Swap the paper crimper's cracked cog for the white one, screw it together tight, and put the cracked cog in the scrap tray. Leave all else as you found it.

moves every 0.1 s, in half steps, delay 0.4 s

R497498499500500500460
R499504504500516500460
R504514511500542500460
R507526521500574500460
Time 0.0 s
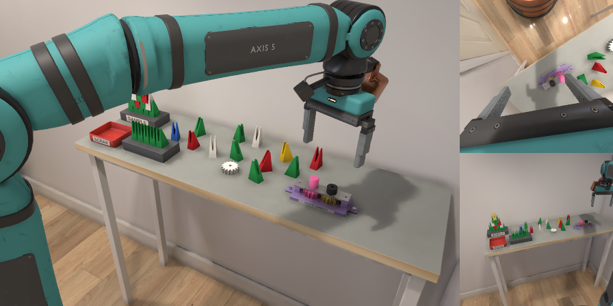C531 R548600405500600500436500577110

R512538528500598500467
R514544533500614500500
R514546535500622500500
R512546536500626500500
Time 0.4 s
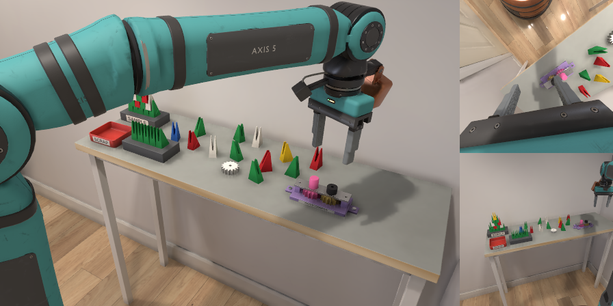C531 R549602407500600500453500588048

R514546535499626498500
R514546535499626498500
R514546535499624498500
R512546536500624500500
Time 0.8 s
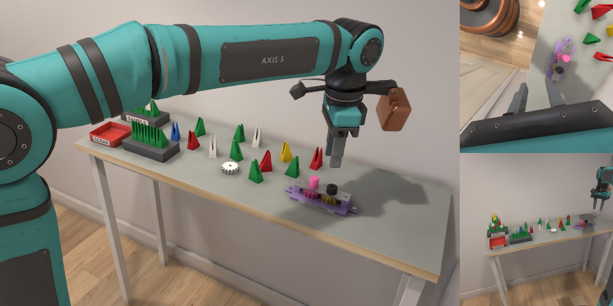C531 R551610413499600500522500598036

R514548535500626500500
R514548535500626500500
R514546535500626500500
R514544535500624500500
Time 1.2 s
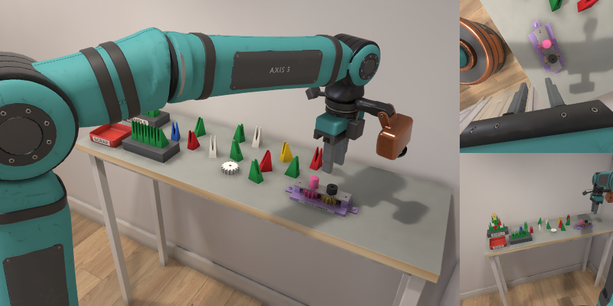C531 R554618419500600500583500556036

R514546535500622500500
R512540530500606500500
R510532524500586500500
R505518515502556499500
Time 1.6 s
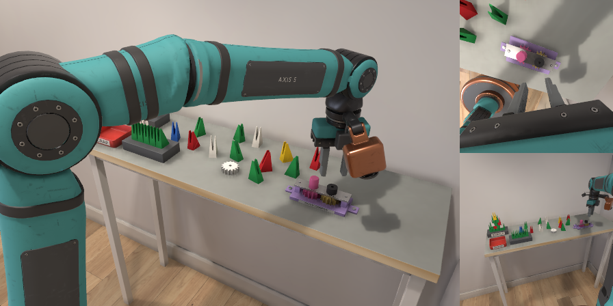C531 R557627426500600500599500484036

R503506508502530499500
hold
hold
hold
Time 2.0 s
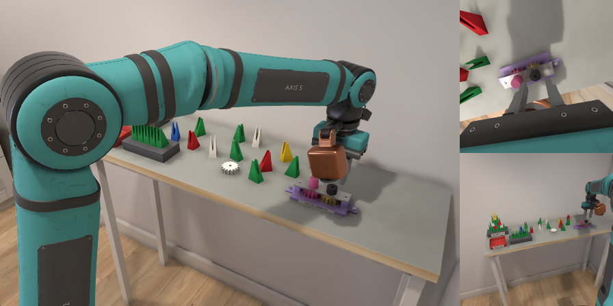C531 R559633430500600500575500434036

hold
hold
R497496499
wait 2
R497496499
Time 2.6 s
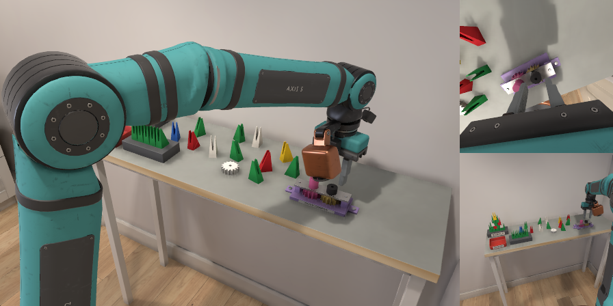C531 R559633431500600500572500431036

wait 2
R497502499
R500520500
R501540502
R501550502
R501546502
R498528501
hold
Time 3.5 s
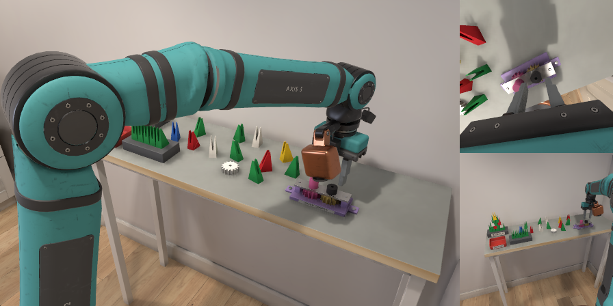C531 R559635431500600500572500431036

hold
R499498498500500500477
hold
hold
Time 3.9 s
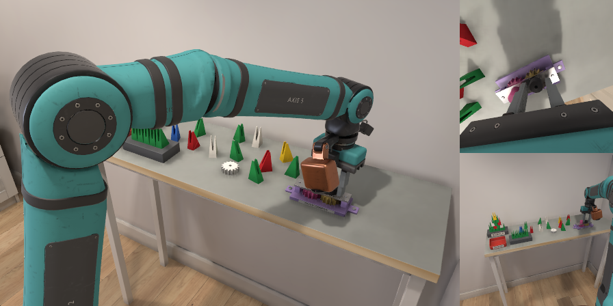C531 R560643431500600500572500431036

hold
hold
hold
R497498499500488500500
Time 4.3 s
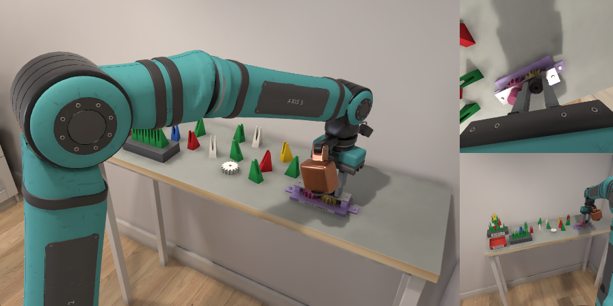C531 R559643431500600500572500431024

R497498499500474500500
R497498499500454500500
R499498498500436500500
R499498498500410500500
R497498499500388500500
R498498501500374500500
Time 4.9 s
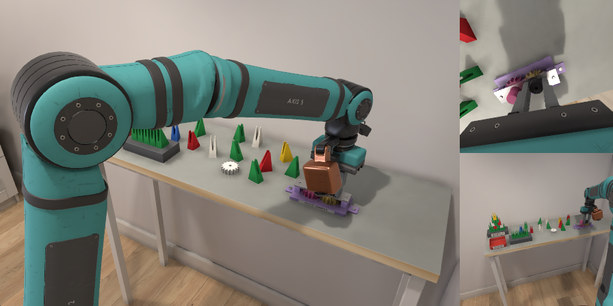C531 R560643431500600500581500441024

R498498501500368500500
R497498499500366500500
R497498499500366500500
R497498499500368500500
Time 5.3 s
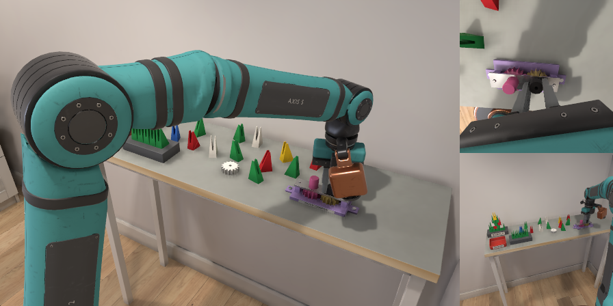C531 R560643431500600500600500498024

R497498499500368500500
R497498499500368500500
R497498499500368500500
R496498499500368500500
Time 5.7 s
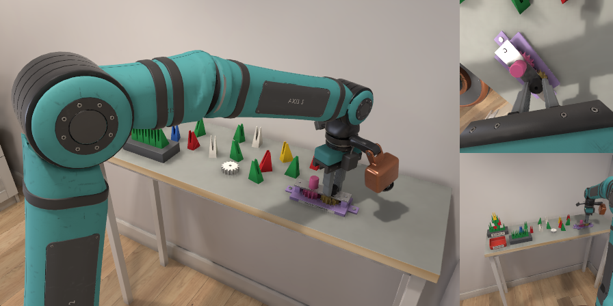C531 R560643431500600500571500570024

R496498499500366500500
R496498499500366500500
R497498497500366500500
R497498497500368500500
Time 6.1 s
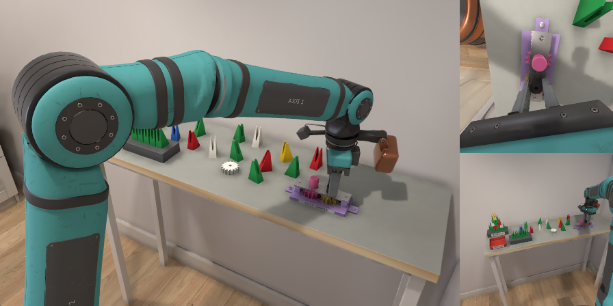C531 R560643431500600500500500600024

R497498497500368500500
R497498497500368500500
R497498497500368500500
R497498497500366500500
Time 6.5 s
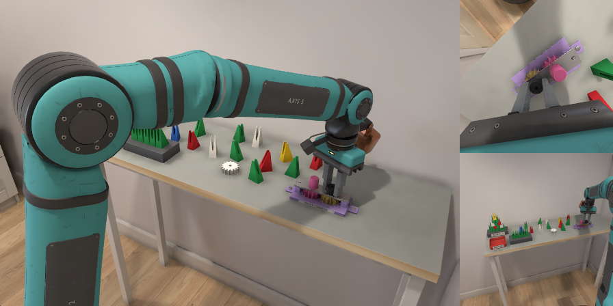C531 R560643431500600500421500562024

R497498497500366500500
R497498497500366500500
R499498496500368500500
R499498496499368498500
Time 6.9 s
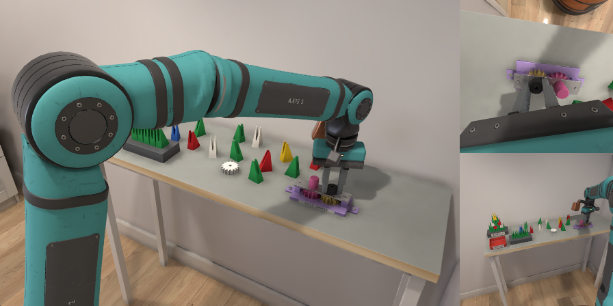C531 R560643431500600500400500497024

R499498496499368498500
R499498498500368500500
R499498498500368500500
R499498498500368500500
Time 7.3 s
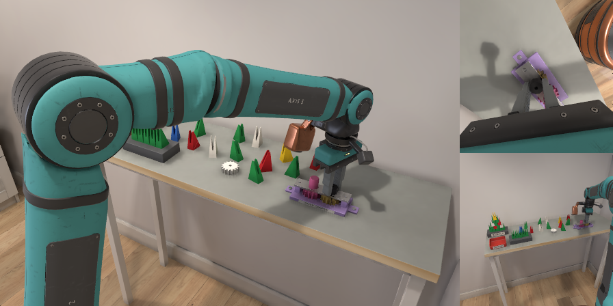C531 R559643431500600500433500426024

R499498498500374500500
R499498498500410500500
hold
hold
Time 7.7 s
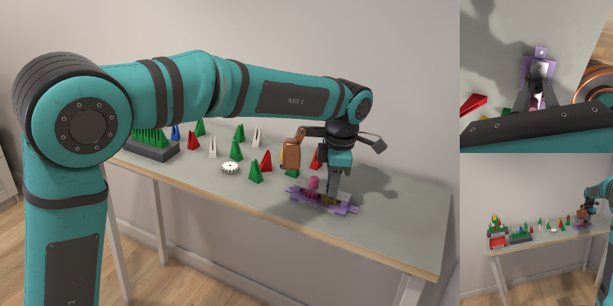C531 R559643431500600500506500400024

hold
hold
R499498498500500500510
hold
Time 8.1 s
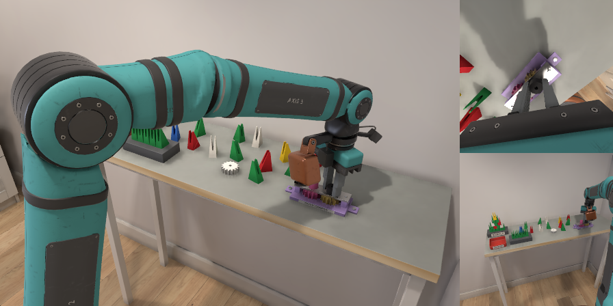C531 R559643431500600500543500410024

hold
hold
R497496499500508500500
R498496501500524500500
R498496501500554500500
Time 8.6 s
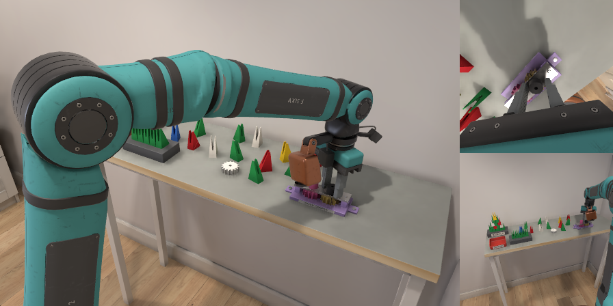C531 R560643431500600500544500410034

R498498501500590500500
R497498499500620500500
R499498498501634497500
R499498498501638497500
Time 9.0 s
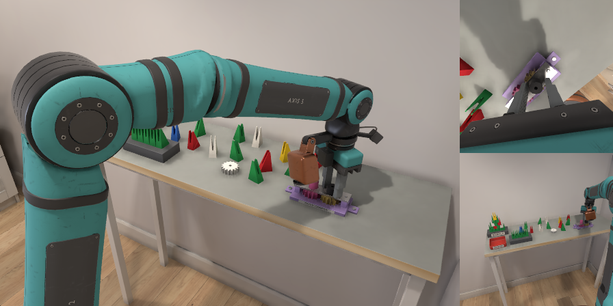C531 R560642431500600500532500405034

R499498498500638500500
R497498499500638500500
R497498499500638500500
R497496499501638497500
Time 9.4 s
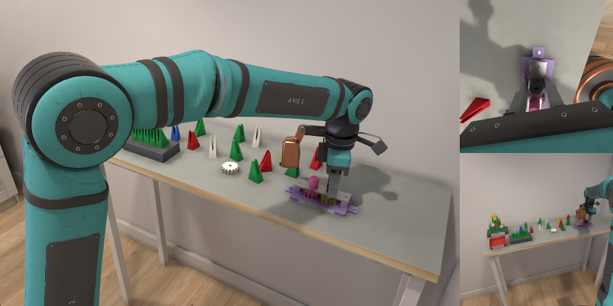C531 R560643431500600500459500409034

R497496499502638499500
R498496501502638499500
R498498501500638500500
R500498500500636500500
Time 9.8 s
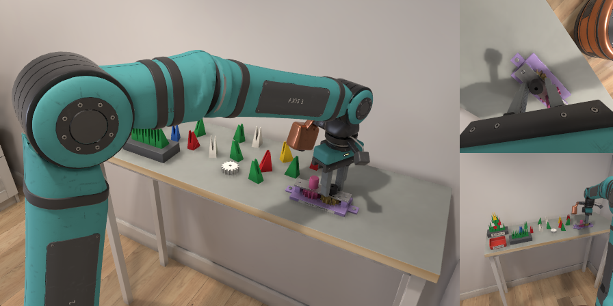C531 R559643431500600499405500469034

R499498498499636498500
R499498498499638498500
R497498499499638498500
R497498499500638500500
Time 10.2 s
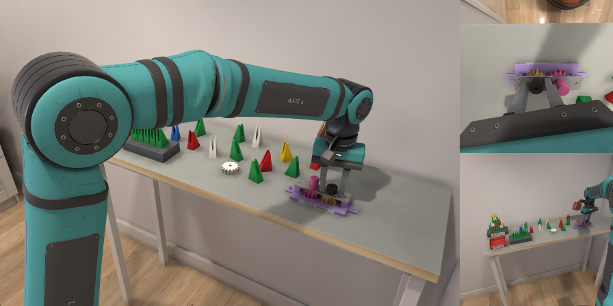C531 R560643431500600500413500549034

R497498499500638500500
R497496499500638500500
R498496501499638498500
R498496501499638498500
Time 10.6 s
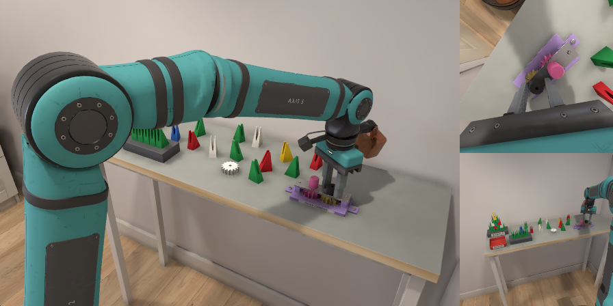C531 R560643431500600500478500597034

R498498501500638500500
R499498498500638500500
R499498498500636500500
R499498498500636500500
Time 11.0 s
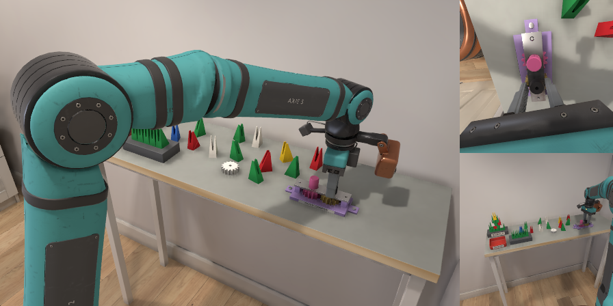C531 R559642431500600500557500582034

R498498501500638500500
R498498501500638500500
R498498501500638500500
R497498499500612500500
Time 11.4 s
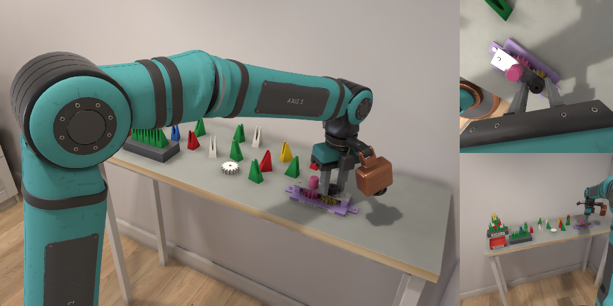C531 R560642431500600500599500514034

R499498498501570502500
hold
hold
R497496499500500500478
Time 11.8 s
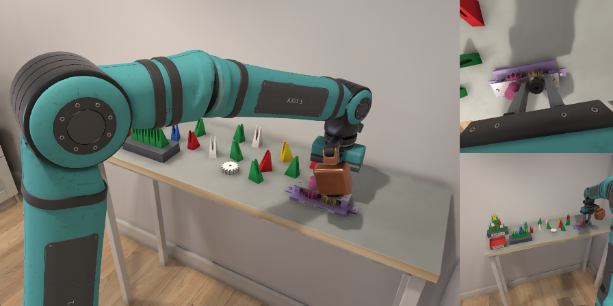C531 R559643431501600500579499438034

R497496499
hold
hold
hold
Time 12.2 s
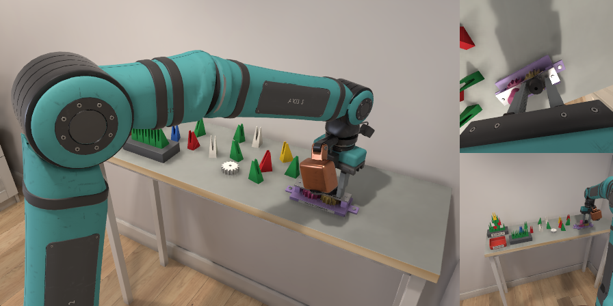C531 R560643431500600500570500429028

hold
R497496499500454500500
R497496499500410500500
R497496499500374500500
R497496499500368500500
R497496499500366500500
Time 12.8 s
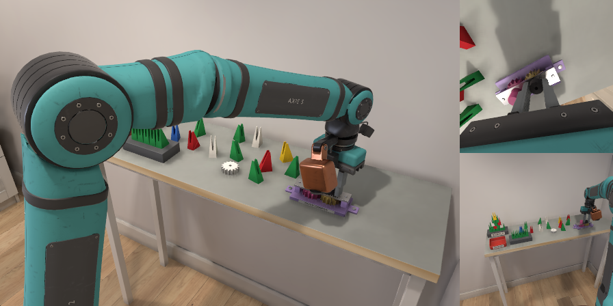C531 R560643431500600500574500433025

R497496499500366500500
R497496499500366500500
R497496499500366500500
R497496499500364500500
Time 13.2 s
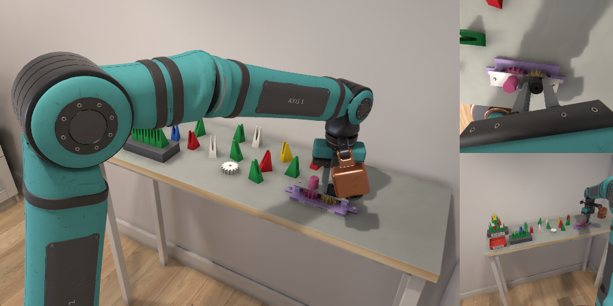C531 R560643431500600500600500503025

R497496499500364500500
R497496499500366500500
R497496499500366500500
R497496499500366500500
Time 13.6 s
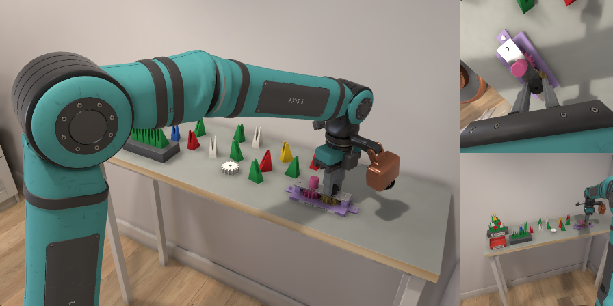C531 R560643431500600500567500574025

R497496499500364500500
R497496499500366500500
R497496499500366500500
R497496499500366500500
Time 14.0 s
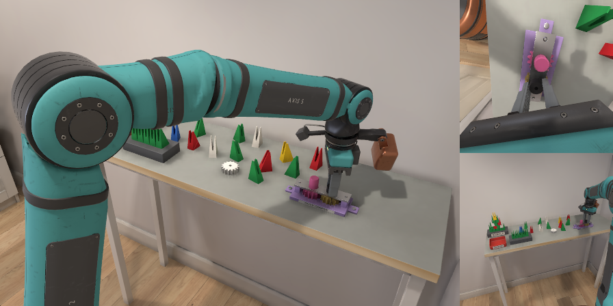C531 R560642431500600500492500600025

R497496499500364500500
R497496497500364500500
R497496497500366500500
R497496497500366500500
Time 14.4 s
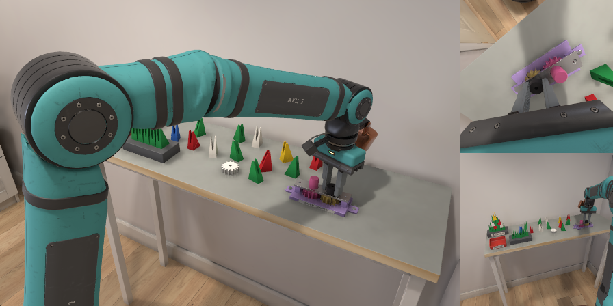C531 R560642431500600500423500563025

R497496497500366500500
R497496499498366501500
R497496499498366501500
R497496499498366501500
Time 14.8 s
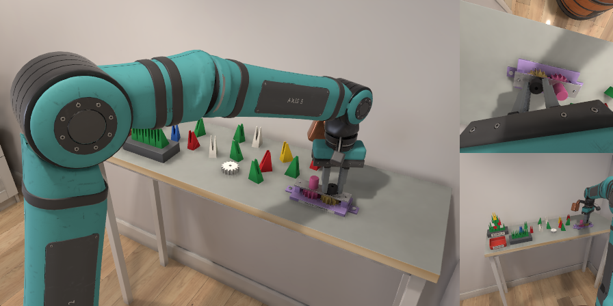C531 R560642431500600500401500487025

R499496498500366500500
R499496498500366500500
R499496498500364500500
R499496498500366500500
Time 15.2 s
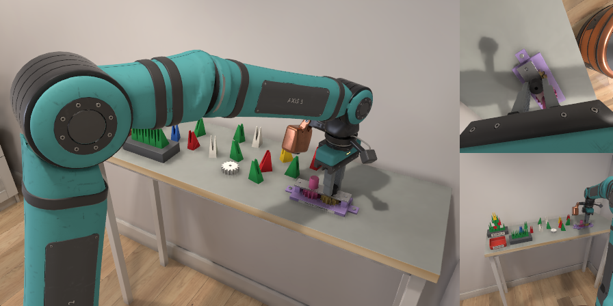C531 R560642431500600500440500420025

R497496499500394500500
R497496499500438500500
hold
R497496499500494500500
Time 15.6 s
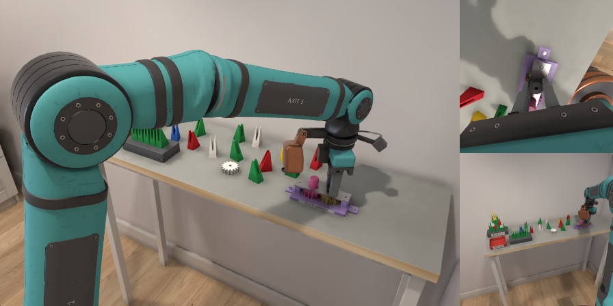C531 R560642431500600500517500402025

hold
hold
R499496498500500500510
hold
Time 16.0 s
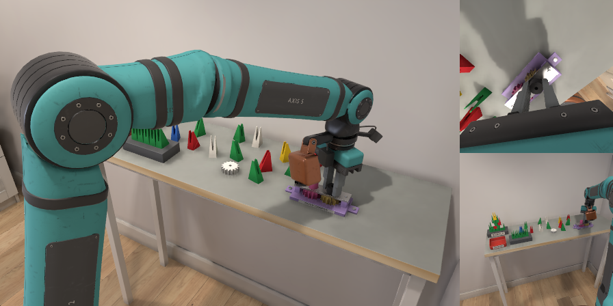C531 R560642431500600500543500410025

hold
R497500499500510500500
R497498499500526500500
R497498499500558500500
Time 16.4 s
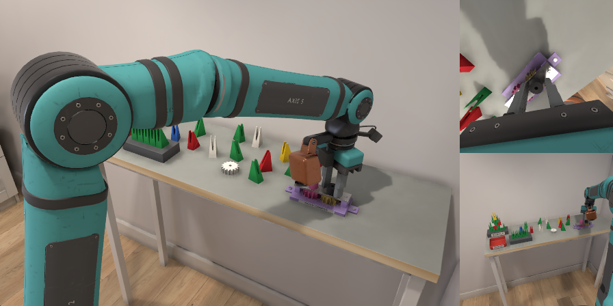C531 R560642431500600500544500410035

R498496501500594500500
R498498501500622500500
R498498501500634500500
R499498498500638500500
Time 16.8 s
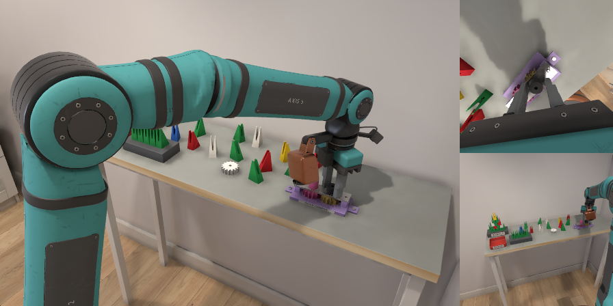C531 R559642431500600500531500405035

R499498498500638500500
R499498498500638500500
R497498499500638500500
R497496499499638498500
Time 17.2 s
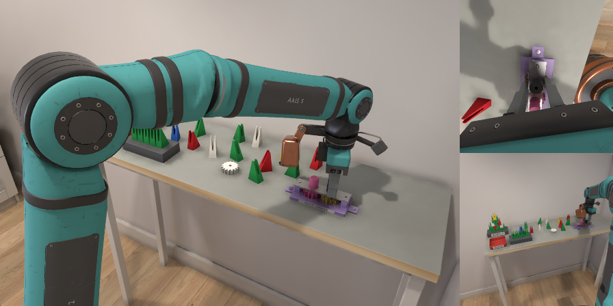C531 R559642431500600500457500410035

R497496499499638498500
R498496501499638498500
R500498500502638499500
R500498500502636499500
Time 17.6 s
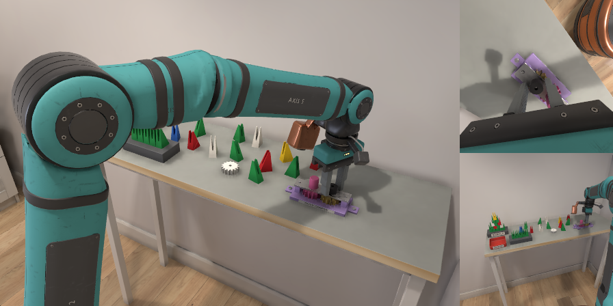C531 R560642431500600500404499471035

R499498498501636497500
R497498499499638498500
R497498499500638500500
R497498499500638500500
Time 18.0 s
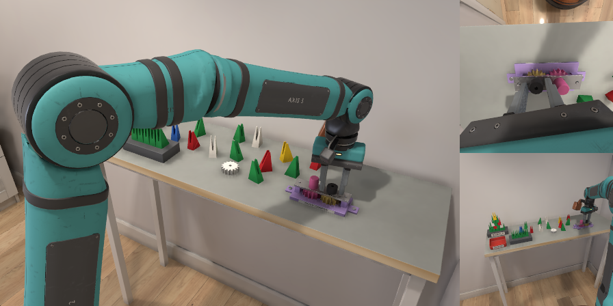C531 R560642431500600500414500551035

R497498499500638500500
R497496499500638500500
R498496501500638500500
R500498500500638500500
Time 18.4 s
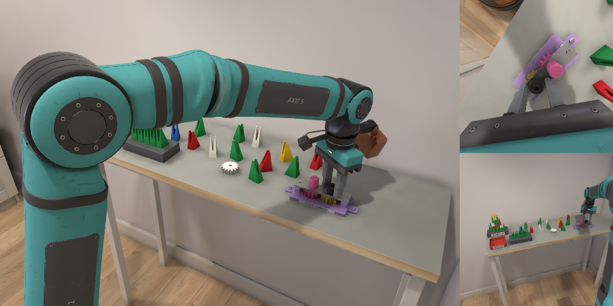C531 R560642431500600500480500598035

R500498500498638501500
R497498499498638501500
R497498499498638501500
R497498499499636498500
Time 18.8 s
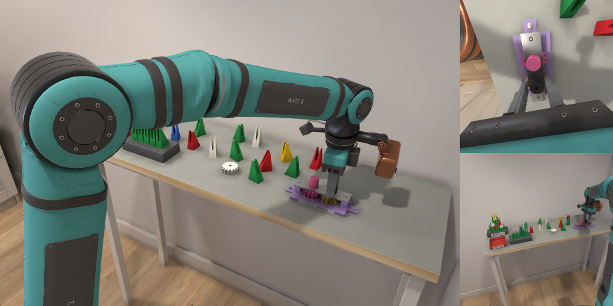C531 R560642431500600501559500581035

R499498498500636500500
R497496499500638500500
R497496499500638500500
R498498501500610500500
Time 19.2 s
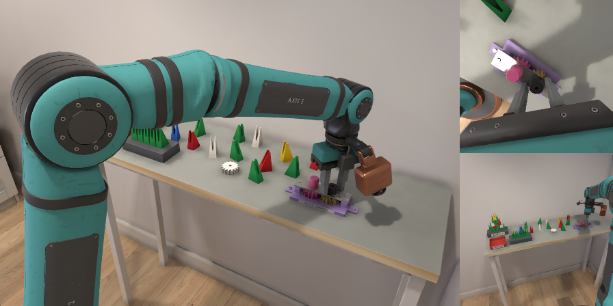C531 R560642431500600500599500511035

R500498500500564500500
hold
R499498498500504500478
R497498499
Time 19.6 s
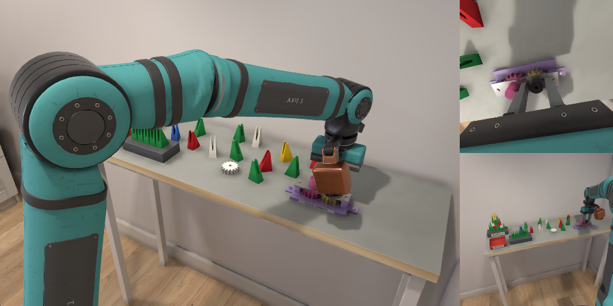C531 R559642431500600500578500437035

hold
hold
hold
hold
